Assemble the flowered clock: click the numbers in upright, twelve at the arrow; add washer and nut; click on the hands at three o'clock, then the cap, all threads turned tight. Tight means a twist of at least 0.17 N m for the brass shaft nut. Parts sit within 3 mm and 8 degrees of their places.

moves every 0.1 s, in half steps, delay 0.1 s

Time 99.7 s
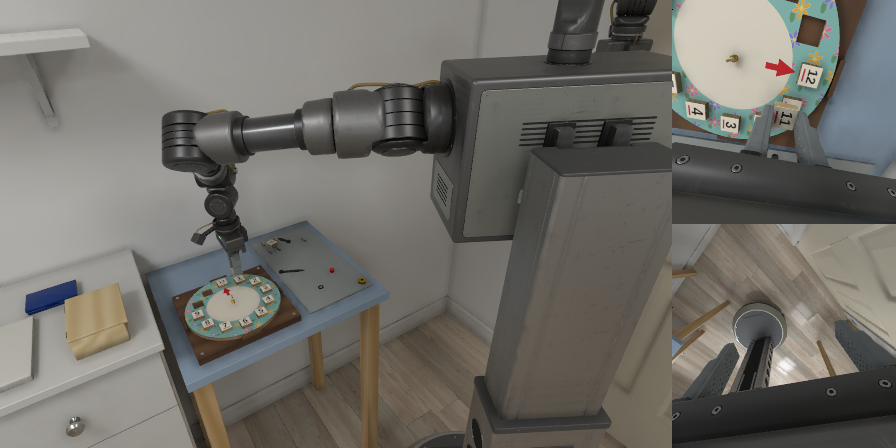C530 R675571525500600501600500503110e710491473 L420671481500600500449500586025e429562435

L423536466
L448532477
L472518488
hold
L500500500
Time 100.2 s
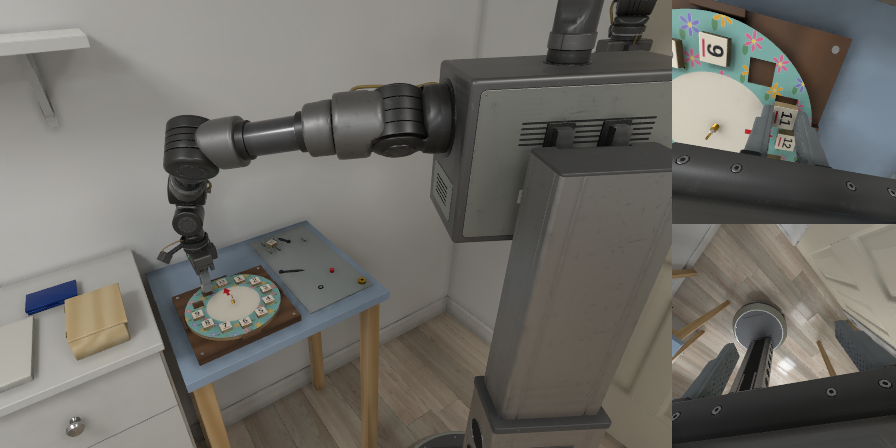C530 R675571525500600501600500503110e710491473 L403678474500600500448500586025e430565436

hold
hold
L502506499
L502510499
L500512500
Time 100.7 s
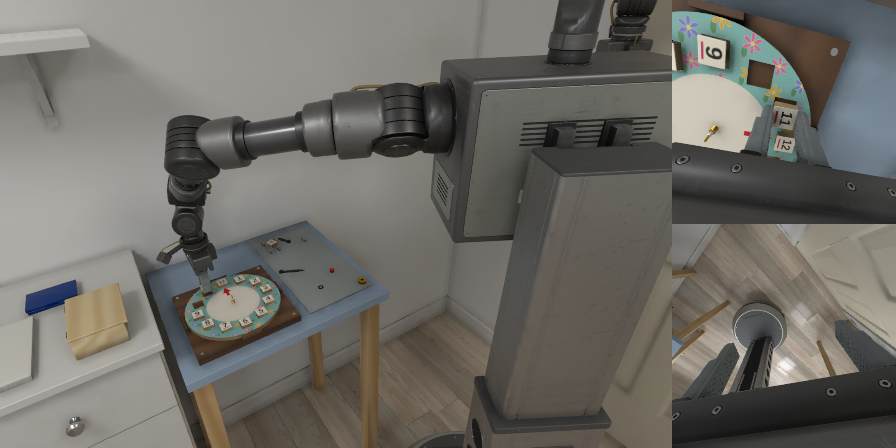C530 R675571525500600501600500503110e710491473 L403678474500600500448499586025e430566436

L501508502e501500511
L501508502
L500508500
L500514500
L499516498
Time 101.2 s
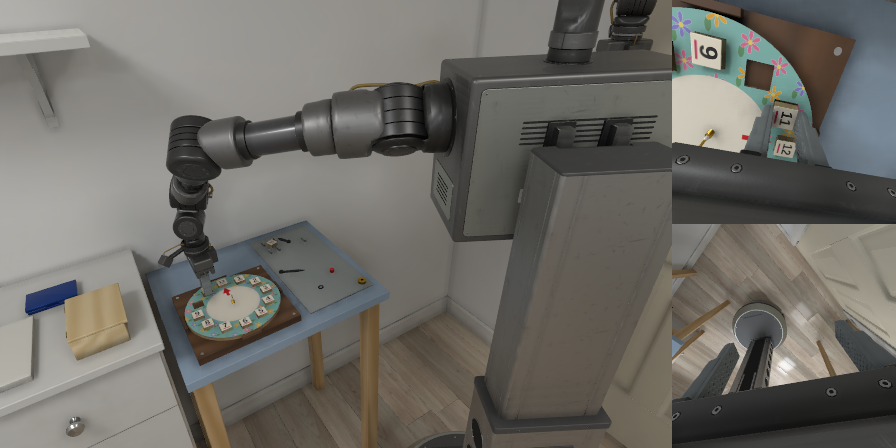C530 R675571525500600500600500503110e710491473 L403681474500600500448500586025e430566438

L500516500
L500520500
hold
hold
L502510499
